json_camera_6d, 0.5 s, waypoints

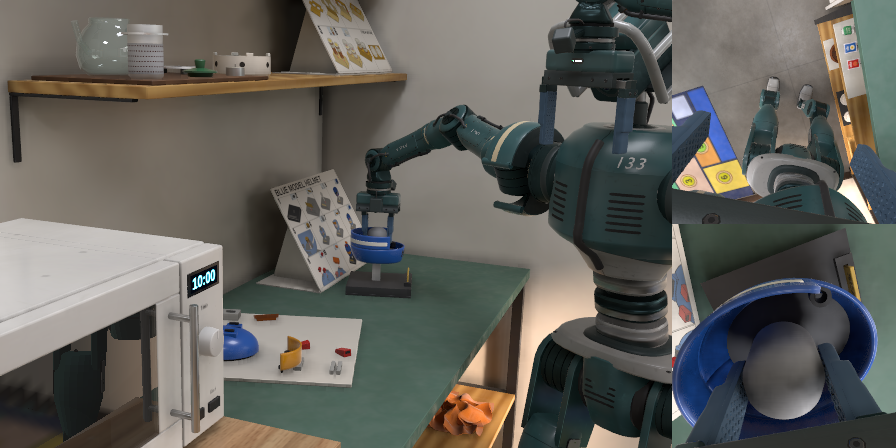R 109 37 2117, -2 98 20, 98 6 -21, 53. L 339 -116 1099, -2 98 21, -60 -18 78, 110. Base. Camera 619, 2 -98 -21
{"right": {"position": [0.109, 0.037, 2.117], "rotation": [0.219, -0.187, 0.958, 0.976, 0.062, -0.211], "gripper": 0.053}, "left": {"position": [0.339, -0.116, 1.099], "rotation": [-0.802, 0.109, -0.587, -0.596, -0.183, 0.781], "gripper": 0.110}, "base": [0.000, 0.000, 0.000]}

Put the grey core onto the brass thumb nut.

{"right": {"position": [0.109, 0.057, 2.121], "rotation": [0.218, -0.189, 0.957, 0.976, 0.062, -0.210], "gripper": 0.043}, "left": {"position": [0.339, -0.115, 1.099], "rotation": [-0.802, 0.108, -0.587, -0.596, -0.183, 0.781], "gripper": 0.110}, "base": [0.000, 0.000, 0.000]}
